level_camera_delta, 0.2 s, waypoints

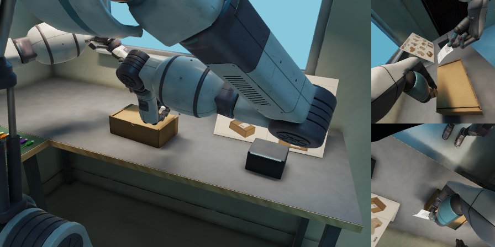R -47 411 942, 39 31 87, -24 94 -23, 0, tips 21 48 152, 26 64 153, 9 56 79. L -184 406 1118, 6 100 0, -99 6 12, 0, tips 21 -48 153, 26 -65 155, 9 -54 85. Base. Camera 575, 2 44 90, 100 -5 0

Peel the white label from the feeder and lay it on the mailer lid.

R449497527501500502500t501510497i501491496m500500500 L500500500500500500500t500497499i500502499m500500501
